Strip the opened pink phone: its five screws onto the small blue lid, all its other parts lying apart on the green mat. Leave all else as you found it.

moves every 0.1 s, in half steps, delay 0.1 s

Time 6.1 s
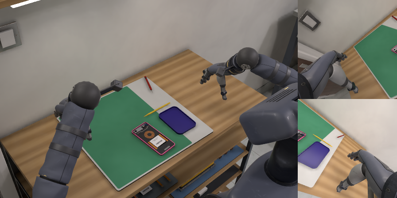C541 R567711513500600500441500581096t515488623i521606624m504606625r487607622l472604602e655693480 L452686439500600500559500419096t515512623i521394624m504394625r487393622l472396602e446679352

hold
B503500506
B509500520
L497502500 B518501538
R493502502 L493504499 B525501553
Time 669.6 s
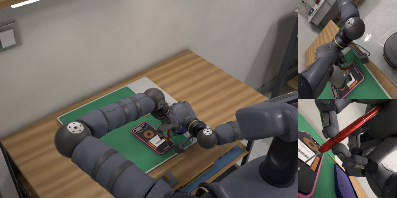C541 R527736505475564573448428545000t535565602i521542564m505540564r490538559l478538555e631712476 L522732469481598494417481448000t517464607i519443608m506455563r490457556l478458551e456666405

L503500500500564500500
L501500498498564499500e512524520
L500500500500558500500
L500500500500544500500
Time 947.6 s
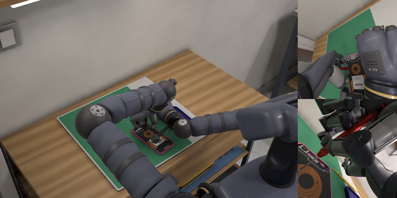C541 R507736516475564573448428545000t535565602i521542564m505540564r490538559l478538555e612711476 L503734479514598485590481461000t517464607i519443608m506455563r489457556l478458551e468661417

L501504498500470500500
L501504498498468499500
L500506500498468499500
L502506501500468500500e514502511
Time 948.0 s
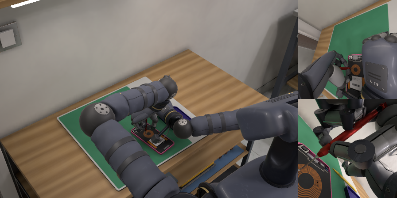C541 R507736516475564573448428545000t535565602i521542564m505540564r490538559l478538555e612711476 L503734478518598488597480484000t519464607i519443608m506455563r489457556l478458551e470662419

L503504500500468500500
L501502498500468500500
L501502498498468499500
L501502498497470500500
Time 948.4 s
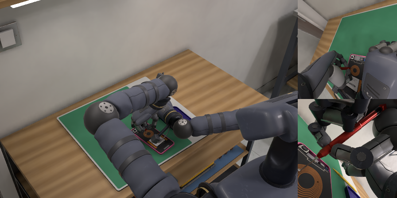C541 R507736516475564573448428545000t535565602i521542564m505540564r490538559l478538555e612711476 L503734479520598493598480507000t519464607i519443608m506455563r489457556l478458551e472663421

L501502498499476502500
L500502500500484500500t500492496
L500502500500492500500
hold
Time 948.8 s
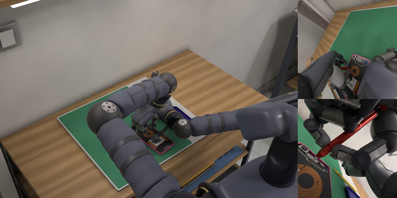C541 R507736516475564573448428545000t535565602i521542564m505540564r490538559l478538555e612711476 L503734479521598496595481525000t519464607i519443608m506455563r489457556l478458551e474664423

hold
hold
L500498500
L500494500498502499500
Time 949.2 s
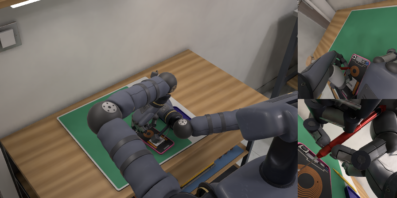C541 R507736516475564573448428545000t535565602i521542564m505540564r490538559l478538555e612711476 L504734479521598497595481526000t519464607i519443608m506455563r489457556l478458551e474664423

L500494500498514499500
L498494499500530500500
L497494500500552500500e486486486
L497494500500570500500
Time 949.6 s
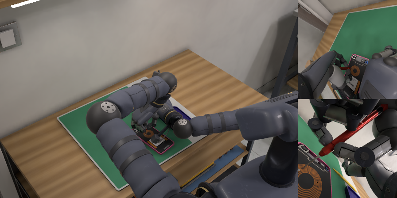C541 R507736516475564573448428545000t535565602i521542564m505540564r490538559l478538555e612711476 L503733479521598493597481515000t519464607i519443608m506455563r489457556l478458551e473663422

L499496502500586500500e472484471
L499496502501594498500
L499496502501596498500
L499496502500598500500e461496460
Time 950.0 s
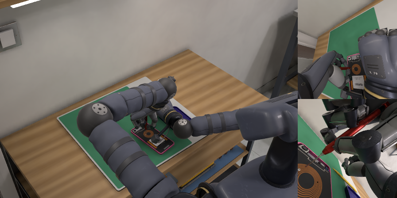C541 R507736516475564573448428545000t535565602i521542564m505540564r490538559l478538555e612711476 L503732479514598483588480456000t519464607i519443608m506455563r489457556l478458551e467660416

L499496502502598501500
L500496503500598500500
L500500503500598500500e467512462
L499500502500596500500
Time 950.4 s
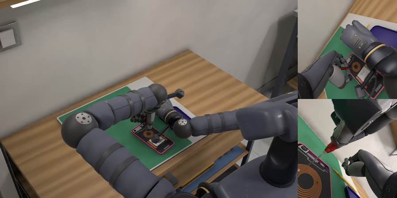C541 R507736516475564573448428545000t535565602i521542564m505540564r490538559l478538555e612711476 L502732479498598478535480409000t519464607i519443608m506455563r489457556l478458551e459661407

L500498503500596500500
L500500503501594498500
L502500501501584498500
L502500501500572500500e494516495
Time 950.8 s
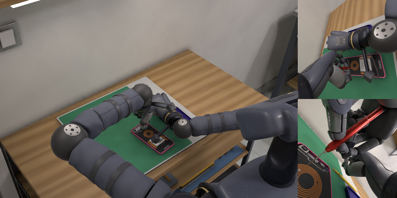C541 R507736516475564573448428545000t535565602i521542564m505540564r490538559l478538555e612711476 L502732480484598485466480408000t519464607i519443608m506455563r489457556l478458551e454666402

L502500501500556500500
L503500500500538500500
L501500498500520500500t499492496
hold
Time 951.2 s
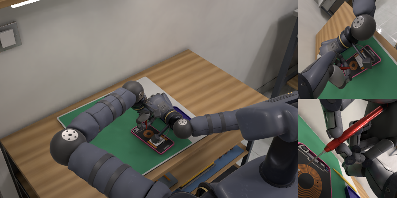C541 R507736516475564573448428545000t535565602i521542564m505540564r490538559l478538555e612711476 L502732480480598493431481430000t519464607i519443608m506455563r489457556l478458551e453669401

hold
hold
Lt501493496i501505497
Lt501494497i501504498
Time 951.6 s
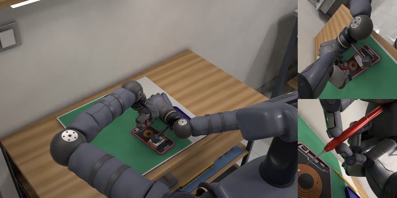C541 R507736516475564573448428545000t535565602i521542564m505540564r490538559l478538555e612711476 L502732480480598493429481432000t517464607i519443608m506455563r489457556l478458551e453670401

hold
L497496503503500503500
L494494508506500505500
L490496515509500508500
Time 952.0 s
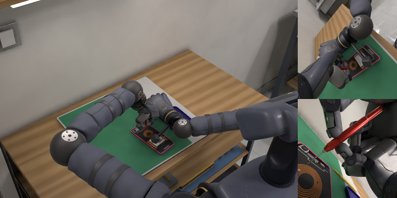C541 R507736516475564573448428545000t535565602i521542564m505540564r490538559l478538555e612711476 L502731481479598494429481432000t518464607i519443608m506455563r489457556l478458551e453669401

L487500523513500513500
L481500529517500517500
L480500530520500519500
L479500532522500521500
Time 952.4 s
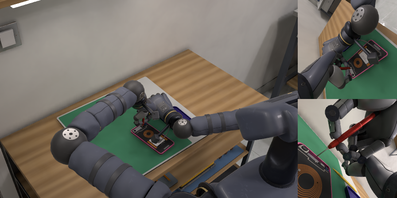C541 R507736516475564573448428545000t535565602i521542564m505540564r490538559l478538555e612711476 L498731486470595503431481430000t518464607i519443608m506455563r489457556l478458551e453668402

L479504532522500521500e505490504
L485510524518500515500
L494518513514500511500
L498520506511500509500
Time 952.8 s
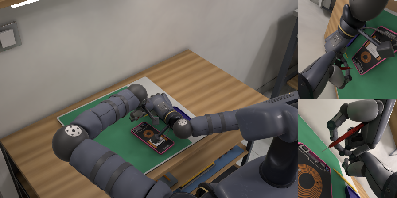C541 R507736516475564573448428545000t535565602i521542564m505540564r490538559l478538555e612711476 L493732493457589517434482427000t518464607i519443608m506455563r489457556l478458551e454667403

L500516500506500505500
L501512498503500503500
L501510498503500503500
L501506498
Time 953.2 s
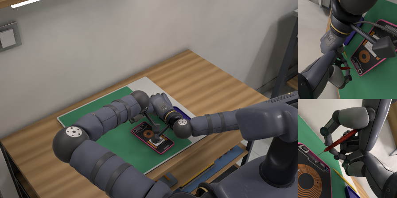C541 R507736516475564573448428545000t535565602i521542564m505540564r490538559l478538555e612711476 L493735494453586522434483427000t518464607i519443608m506455563r489457556l478458551e454669403

L500504497
L498504499498500499500
hold
L500504500497500497500t501493496i500505497
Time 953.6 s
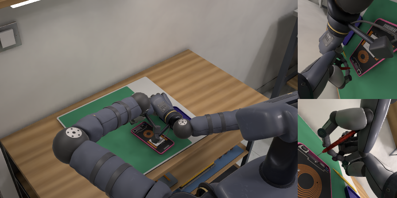C541 R507736516475564573448428545000t535565602i521542564m505540564r490538559l478538555e612711476 L493736493453585522434483426000t517464607i519443608m506455563r489457556l478458551e454670403

L501504498t501492496i500506497
L501506498496500499500i501506497
hold
hold
